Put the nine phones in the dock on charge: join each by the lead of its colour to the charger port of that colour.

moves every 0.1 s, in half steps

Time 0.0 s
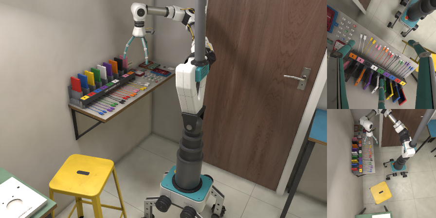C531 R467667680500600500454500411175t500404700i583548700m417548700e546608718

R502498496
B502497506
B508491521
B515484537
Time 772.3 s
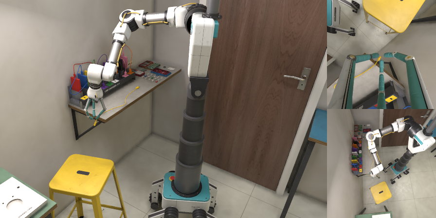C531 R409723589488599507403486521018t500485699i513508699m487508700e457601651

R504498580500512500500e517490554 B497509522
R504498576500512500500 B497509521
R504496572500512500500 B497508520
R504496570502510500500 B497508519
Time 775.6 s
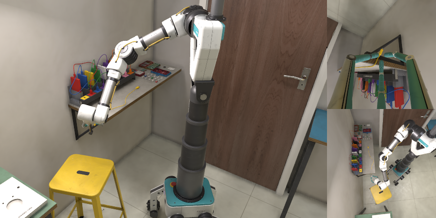C531 R407735593490567573408466518020t500484699i514508699m486508700e458628598

R502498498
hold
R500506504502502498500t500498500i502501500m498501500
R496518512508504496500
R494528518510506496500e543558449
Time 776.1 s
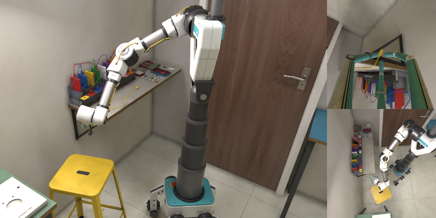C531 R406737595492566575407467519023t500482699i516509699m485509700e459630596

R495530522512508496500e557568437
R497528524e555560447
R501522526e541548465
R502514520502500500500e524530483
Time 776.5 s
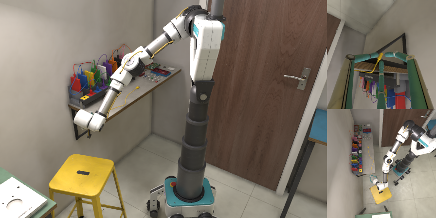C531 R405741599495563578408468521024t500482699i516509699m484509700e467640587

Re512516492
hold
hold
R504498500t500505500i496498500m505497500
hold
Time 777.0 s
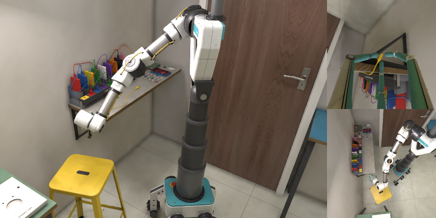C531 R405742600495562578408468520022t500483699i516509699m485508700e469642587

Rt500505500i496498500m505497500
Rt500505500i496498500m505497500
Rt500505500i496498500m505497500
Rt500501500i499500500m502499499
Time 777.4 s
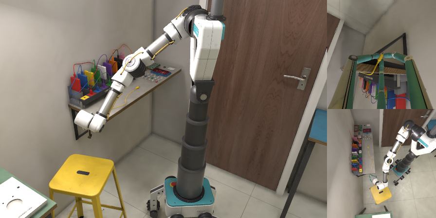C531 R405743600495562578408468520012t500488700i511507700m490506700e469642587

Rt500507497i491494496m509494495
Rt500515494i483489492m518489491
Rt500520491i478485489m522486489
Rt500519492i482487491m520486490
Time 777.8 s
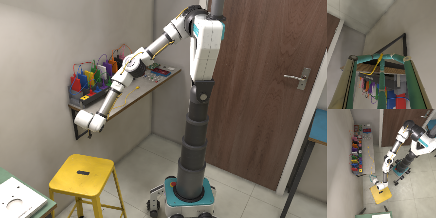C531 R405743600495562578408468520004t500489699i505505697m496505698e469642587

Rt500519492i482487491
Rt500519493m519485490
Rm518485490
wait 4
R504494500
hold
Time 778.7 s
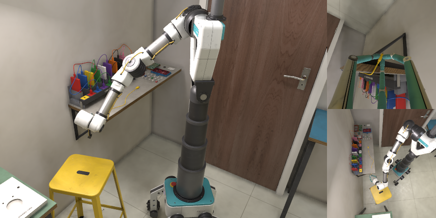C531 R405742600495562578408468520004t500490699i505505697m497505698e469642587

R504494500
hold
hold
hold
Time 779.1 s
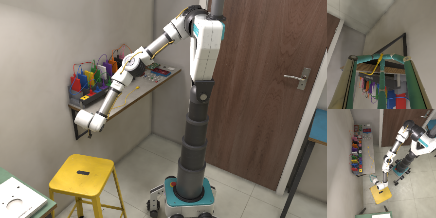C531 R406742600495562578408468520004t500490699i505505697m497505698e468641588

R500482488i481486490m519484490
R498466480502498500500
R498442480502496498500
R500422488502492498500
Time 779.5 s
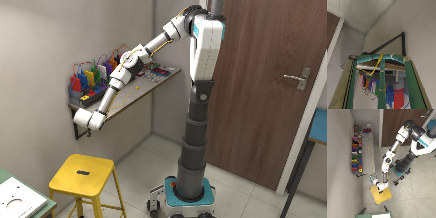C531 R405737597494562578407468518003t500489699i505505697m497505698e466638590

R504396498502488496500e432418590
R506378502502484496500e434406594
R508366508504480494500i480486490m519483489e444402591
R512364512504478494500e456404587
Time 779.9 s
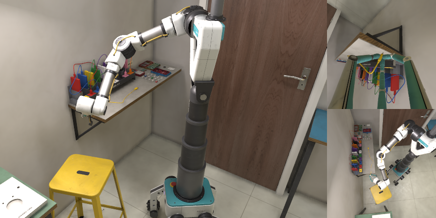C531 R405717598487561578405470508003t500489699i505505697m497505698e455624606

R513364522506472492500e466406589
R517368534506466490500e474404595
R521374549508460488500e485404608
R527380561508454486500e495400616
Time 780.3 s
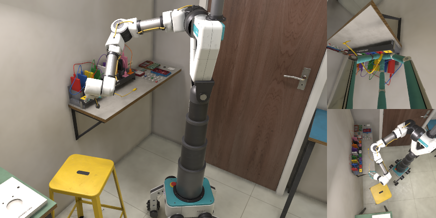C531 R406695604474560576404475487003t500489699i505505697m497505698e450607623

R528386573508448484500e507398624
R530390581510446484500
R526394587510444484500
R518398590510444484500
